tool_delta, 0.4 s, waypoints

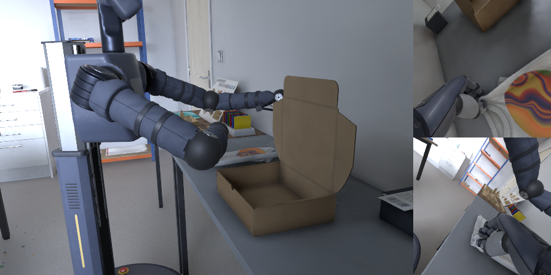R -31 404 1183, -9 95 31, -26 -32 91, 0, tips 16 42 123, 22 56 125, 5 56 125, -12 50 122, -28 52 109. L 294 404 1276, -9 95 31, -26 -32 91, 0, tips 17 -47 121, 21 -59 125, 4 -55 124, -12 -52 122, -28 -54 109. Base. Camera 433, -1 25 97, 100 4 0

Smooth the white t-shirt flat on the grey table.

R501491502497500500500t505538476i498476488m500487494r500500500l500500500 L500490502498500500500t505467478i499524489m500509495r500500500l500500500 B500500500
